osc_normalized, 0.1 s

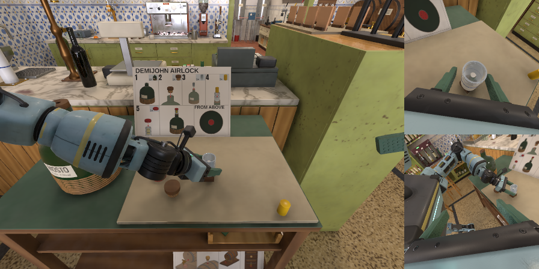R 372 -146 359, -4 90 -43, 98 -4 -19, 110. L 610 106 71, 66 -44 -61, -56 -83 0, 66. Head 15 36. Camera 214 23 481, 78 21 -59, 26 -97 0

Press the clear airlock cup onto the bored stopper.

[0.000, 0.000, 0.000, 0.000, 0.000, 0.000, -1.00, 0.004, -0.002, -0.003, 0.000, 0.000, 0.000, -0.20, 0.000, 0.000]
